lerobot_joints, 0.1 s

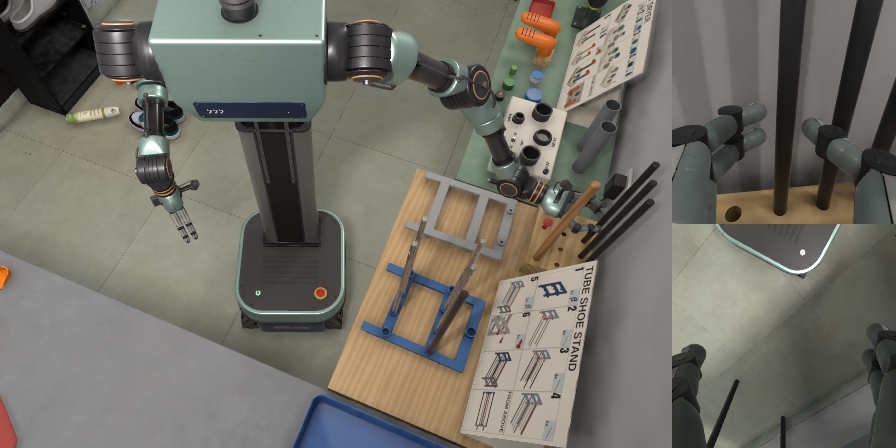R joints -53 11 130 7 -76 -23, 133 -261 58, 0 1 -100, 87 49 1, 126, tips 0 -75 146, 12 74 147, -12 74 147. L joints -33 49 49 95 51 84, 200 853 166, 51 86 0, 86 -51 0, 29, tips 0 24 145, 12 -22 147, -12 -22 147. Torso joints 817. Base. Camera 845 185 1334, -48 0 -88, -1 100 0
{"right_j1.pos": -53.4, "right_j2.pos": 10.5, "right_j3.pos": 130.4, "right_j4.pos": 6.8, "right_j5.pos": -76.4, "right_j6.pos": -22.6, "right_grip.pos": 100, "right_thumb_x.pos": 0.0, "right_thumb_y.pos": -74.9, "right_thumb_z.pos": 145.6, "right_index_x.pos": 11.5, "right_index_y.pos": 73.7, "right_index_z.pos": 146.7, "right_middle_x.pos": -11.5, "right_middle_y.pos": 73.7, "right_middle_z.pos": 146.7, "left_j1.pos": -33.2, "left_j2.pos": 48.8, "left_j3.pos": 49.1, "left_j4.pos": 95.0, "left_j5.pos": 51.1, "left_j6.pos": 83.6, "left_grip.pos": 23, "left_thumb_x.pos": 0.0, "left_thumb_y.pos": 23.6, "left_thumb_z.pos": 145.2, "left_index_x.pos": 11.5, "left_index_y.pos": -22.2, "left_index_z.pos": 146.9, "left_middle_x.pos": -11.5, "left_middle_y.pos": -22.5, "left_middle_z.pos": 146.8, "t1.pos": 816.7, "forward.pos": 0.0, "left.pos": 0.0, "turn_left.pos": 0.0}

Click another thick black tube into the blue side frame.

{"right_j1.pos": -53.4, "right_j2.pos": 10.6, "right_j3.pos": 130.4, "right_j4.pos": 6.8, "right_j5.pos": -76.4, "right_j6.pos": -22.6, "right_grip.pos": 100, "right_thumb_x.pos": 0.0, "right_thumb_y.pos": -74.9, "right_thumb_z.pos": 145.6, "right_index_x.pos": 11.5, "right_index_y.pos": 73.6, "right_index_z.pos": 146.8, "right_middle_x.pos": -11.5, "right_middle_y.pos": 73.6, "right_middle_z.pos": 146.8, "left_j1.pos": -33.8, "left_j2.pos": 49.0, "left_j3.pos": 49.9, "left_j4.pos": 95.8, "left_j5.pos": 51.4, "left_j6.pos": 83.0, "left_grip.pos": 23, "left_thumb_x.pos": 0.0, "left_thumb_y.pos": 23.5, "left_thumb_z.pos": 145.5, "left_index_x.pos": 11.5, "left_index_y.pos": -22.3, "left_index_z.pos": 146.8, "left_middle_x.pos": -11.5, "left_middle_y.pos": -22.7, "left_middle_z.pos": 146.8, "t1.pos": 816.7, "forward.pos": -0.1, "left.pos": -0.1, "turn_left.pos": 0.0}
